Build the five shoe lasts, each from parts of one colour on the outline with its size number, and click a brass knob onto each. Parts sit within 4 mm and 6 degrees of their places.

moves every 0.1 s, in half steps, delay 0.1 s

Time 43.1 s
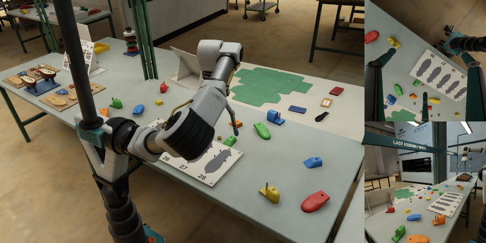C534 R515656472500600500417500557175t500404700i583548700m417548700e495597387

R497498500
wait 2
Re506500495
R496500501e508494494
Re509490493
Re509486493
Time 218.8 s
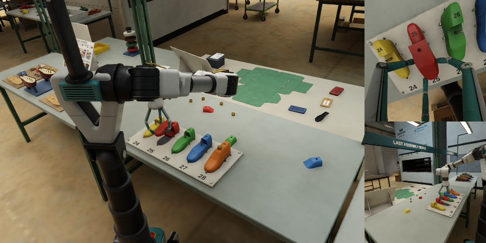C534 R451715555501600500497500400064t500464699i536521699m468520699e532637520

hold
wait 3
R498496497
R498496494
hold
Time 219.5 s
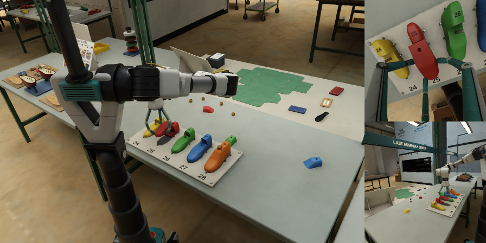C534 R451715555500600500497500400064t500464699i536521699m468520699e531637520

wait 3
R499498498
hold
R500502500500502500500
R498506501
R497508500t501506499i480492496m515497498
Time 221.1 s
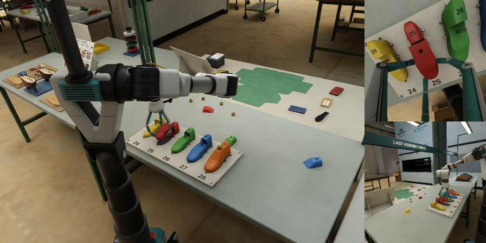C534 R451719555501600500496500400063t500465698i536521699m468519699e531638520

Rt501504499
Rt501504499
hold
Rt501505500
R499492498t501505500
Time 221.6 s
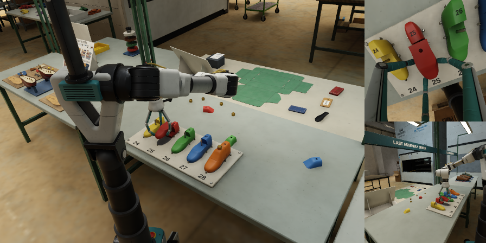C534 R451718555500600499496499400064t500465698i536521699m468519699e531637520

R499490498
R497486500t501504499
R496488498t501504499
Rt501504499
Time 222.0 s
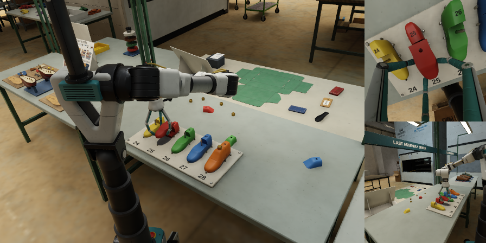C534 R451717555500600500496500400064t500465699i536521699m468519699e532637520

Rt501504499i480492496
Rt501504499
Rt501504499
Rt501504499
hold
R499496498497500500500t501504500
R498496501493498501500t501504500
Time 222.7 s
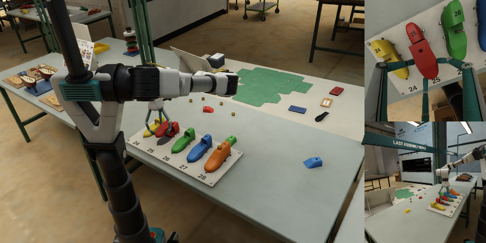C534 R451716555500600499496499400064t500465698i536521699m468519699e532637520

R498494504486498501500t501504500
R499494506481498502500t501505499
R498492504481498502500t501505499
R500490503487498500500t501505499
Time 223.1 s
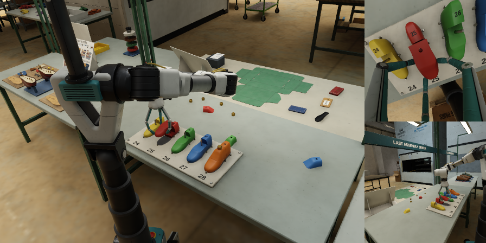C534 R451716555499600491497491400063t500465699i536521699m468519699e530637522

R498492501493498501500t501504499
R497494500t501504499
Rt501504499
Rt501504500
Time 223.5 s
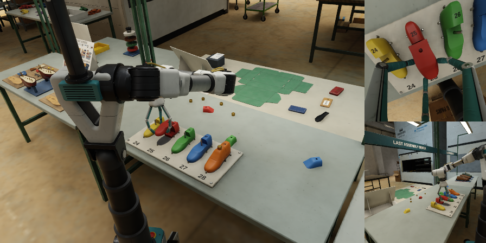C534 R451715555499599487498487401064t500465699i536521699m468519699e529637523

Rt501504500
Rt501504500
Rt501505499
Rt501505499
Rt501504499
R499498498502500499500t501504499
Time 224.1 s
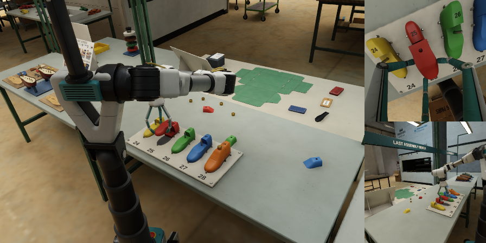C534 R451715555499599487498487401063t500465699i536521699m468519699e529637523

R499500498t501504499
R499504498t501504499
R497508500t501504499
R497512500t501504499
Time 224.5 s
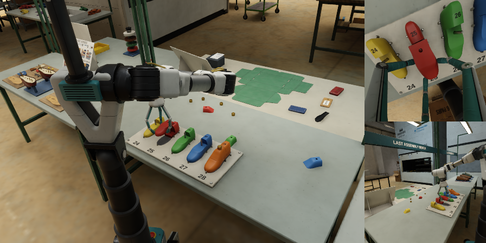C534 R451716555499599487498487401064t500465699i536521699m468519699e529637522

R496512498t501504500
R498512497t501504500
R498512497t501504500
R498512497t501504499
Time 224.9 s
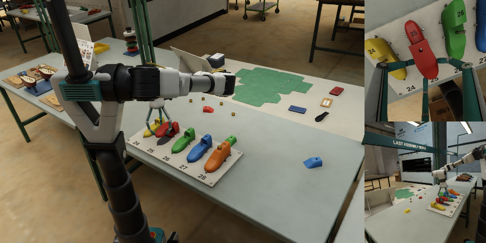C534 R451718555499599487498487401064t500465699i536521699m468519699e529638522

R499512498t501505499
R499512498t501505499
R499512498t501504499
R498512497t501504499
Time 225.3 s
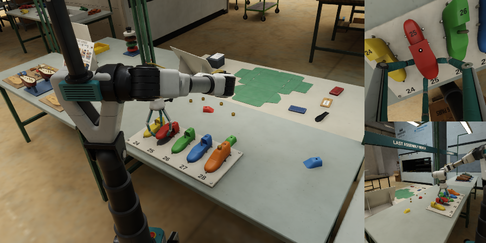C534 R451720555499599487498487401063t500465699i536521699m468519699e529639522

R496512498t501504499
R499512498t501504499
R499512498t501504499
R499512498t501504500
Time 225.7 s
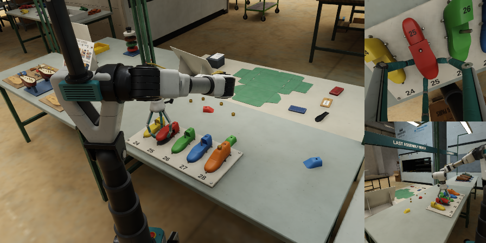C534 R451723555499599487498487401064t500465698i536521699m468519699e529640522

R498514497t501504500
R498512497t501504500
R498512497t501505499
R499512498t501505499
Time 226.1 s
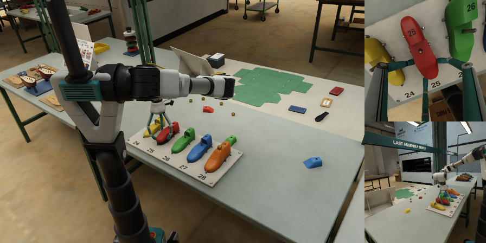C534 R451725555499599487498487401064t500465699i536521699m468519699e528641521

R499512498t501505499
R497512500502500499500t501504499
R497512500t501504499
R497512500502502499500t501504499
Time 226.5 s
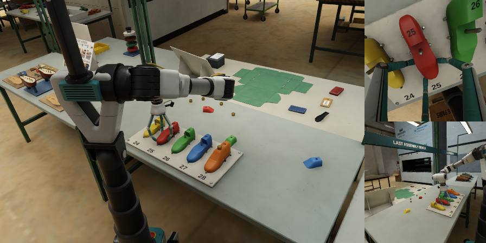C534 R451728555500599488498488401064t500465699i536521699m468519699e528642521

R499512498t501504499
R499510498t501504499
R499496498t501504500i480492496
Rt501503500
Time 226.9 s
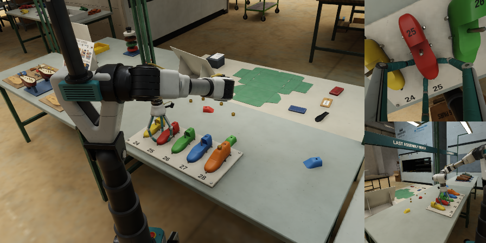C534 R451729555500599489497489401063t500466698i536522699m468520699e528643521

Rt501503500
hold
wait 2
R498494497t501504500
R498488497t501504500
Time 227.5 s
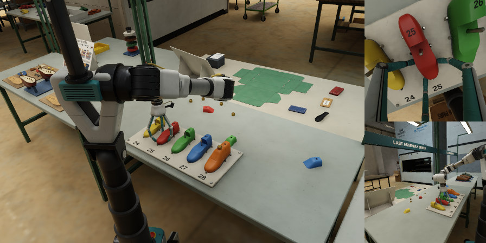C534 R451729555500599488497488401064t500465698i536522699m468519699e528642521

R498484497t501504500
R499484498t501504499
Rt501504499
Rt501504499
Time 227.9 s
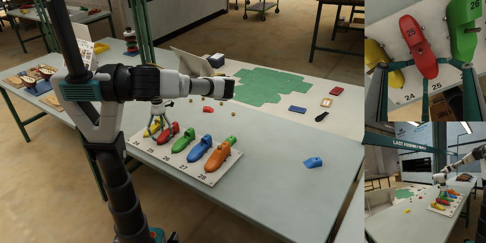C534 R452727555500599488498488401064t500465699i536521699m468519699e528642521

hold
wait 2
R496496498502498499500
R496498498
R496502498
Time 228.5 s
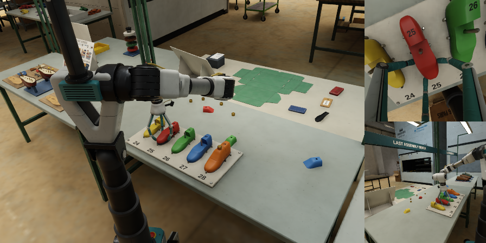C534 R451726555500599488498488401064t500465699i536521699m468519699e528642521

R499508498
R499510498503500500500
R499512498
R499510498
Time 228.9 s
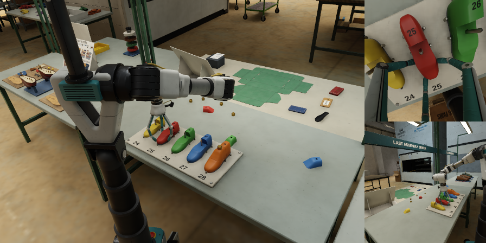C534 R452728555500599489498489401064t500465699i536521699m468519699e528642521

R499510498
R499498498t501504499
Rt501503500
Rt501503500
Rt501504500
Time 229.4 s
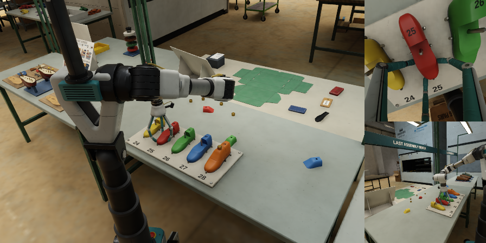C534 R452729555500600490498490401063t500465699i536522699m468519699e528642520

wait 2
Rt501504499i481492496
Rt500502500i491496499m507499499
Rt500499500i500500501m499500500
Ri501501500m499501500
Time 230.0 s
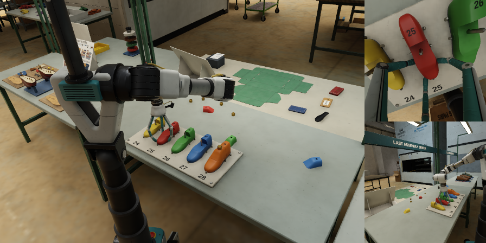C534 R452729555500599490498490401065t500465699i537522700m468520699e528642520

R497496500t500498500i501501500m499501500
Rt500497500i501501499m498501500
Rt500496500i502501500m497502500
Rt500491500i505502500m494503500
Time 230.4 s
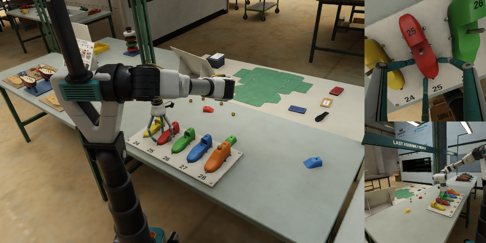C534 R452729555500599490498490401070t500462699i539524699m465521699e528642520

Rm494503500
Rt500494501i502500500
Ri499499500
Ri497499500
Ri498499500
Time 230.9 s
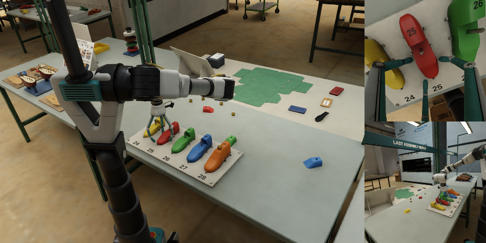C534 R452728555500599490498490401081t500454700i541524700m460524699e528642520

Rt500498500
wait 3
R498492497
R499480498t500498500
R499452498t500499500
R502426503500496500500t500503500i498499500m502498501
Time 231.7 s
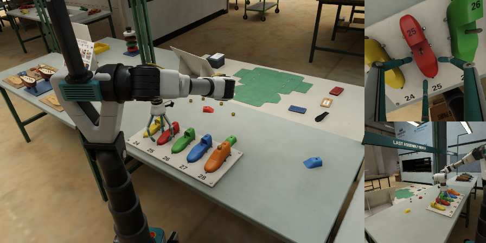C534 R452726555500599490498490401082t500452699i541524700m460524699e529641521

R511414514502484499500t500509500i493496500m504497501
R529420531502468499500t500510500i496497500m504497500
R553444555502442499500t500505500i496497500m505497500
R578468576503420500500t500503500i496498500m505497500
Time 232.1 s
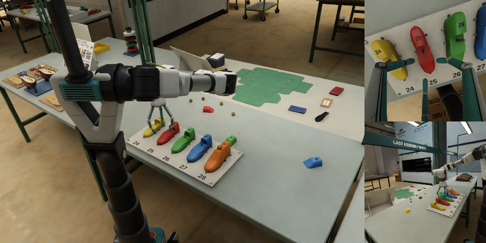C534 R456713560502600491514491401068t500462700i536521700m464521700e531634522

R597486594503398500500t500503499i496498499m503498499
R608494606504386502500t500508498i491495498m508496498
R615496611502380503500t500500501i499499500m501500500
R619496613502378503500t500497501
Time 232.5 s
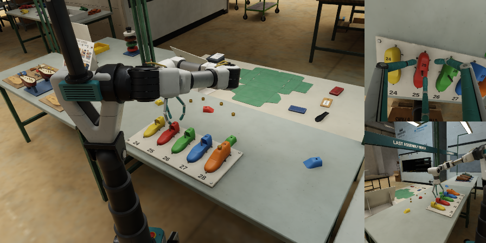C534 R473712577505600494567492427054t500467699i529517698m471517698e534628521

R620496614502378503500t500496501i503502501
R620496614504376505500
R620496614504376505500
R619496613502376506500
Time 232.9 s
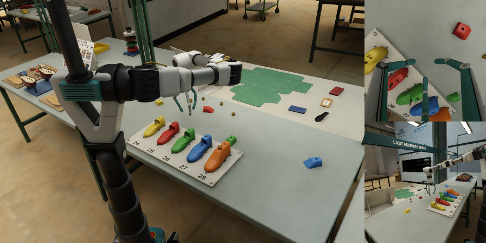C534 R493712596504600498599496487061t500463700i532518699m468519699e535624522

R616498612501380504500
R611502609501384504500
R599518598500394503500
R587532585501408502500
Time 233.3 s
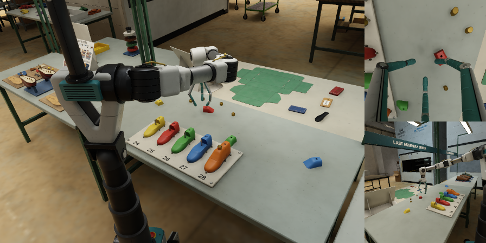C534 R512713615501600500587500550061t500463700i532518699m468519699e530623529

R565546561500430500500
R542552538502454499500
R521544517502474499500
R507530505
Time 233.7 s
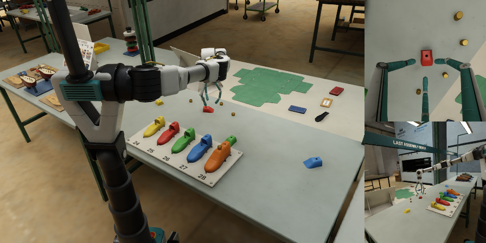C534 R521721623500600499567500575061t500463700i532518699m468519699e521627536

R500514500
hold
hold
hold
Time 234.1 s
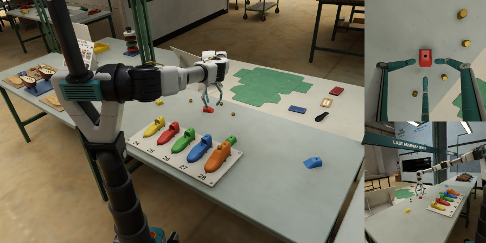C534 R522723624500600500565500576061t500463700i532518699m468519699e520628536

R498500497
R498506497
R496518498
R496530501
R497538500
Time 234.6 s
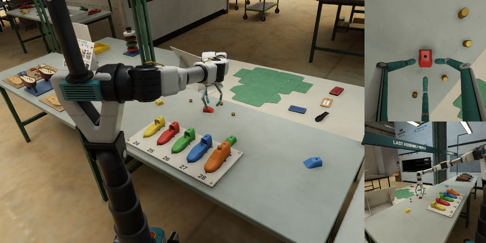C534 R522726624500600500565500576061t500463700i532518699m468519699e519629537

R496540498
R498532497
R498520497t500503500i498499500m502498500
Rt500509500i493496500m507496500
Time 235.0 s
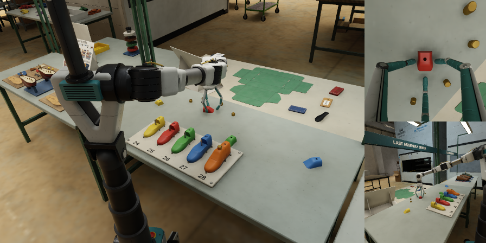C534 R522732624500600500565500576060t500463700i531518699m469518699e516632538

Rt500501500i498499500m502499500
Rt500506499i493496499m507496499
Rt500503500i498499500m502499500
Rt500505500i496498500m504498500
